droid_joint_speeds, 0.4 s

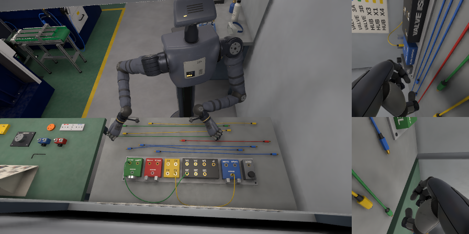R joints -58 36 33 120 -12 -53 27, 215 -623 67, -20 -68 -71, 95 -31 4, 10, tips 18 29 106, 18 65 108, 6 43 74, -10 40 66, -22 39 60. L joints 27 14 -76 110 -32 -115 32, 416 88 78, 20 71 -68, -97 22 -6, 10, tips 17 -29 106, 18 -64 108, 6 -43 74, -10 -40 66, -21 -39 59. Torso joints 806. Base. Camera 760 -217 1053, -49 5 -87, 24 97 -8

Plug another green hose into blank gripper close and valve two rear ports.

[0.09, -0.18, 0.10, -0.23, -0.07, 0.30, -0.35, 0.90, 0.000, 0.000, 0.000, 0.000, 0.000, 0.000, 0.000, 0.000, 0.000, 0.000, 0.000, 0.000, 0.000, 0.000, 0.000, -0.15, -0.06, -0.02, -0.17, -0.20, 0.10, -0.20, 0.90, 0.000, 0.000, 0.000, 0.000, 0.000, 0.000, 0.000, 0.000, 0.000, 0.000, 0.000, 0.000, 0.000, 0.000, 0.000, -0.001, 0.000, 0.000, 0.000]
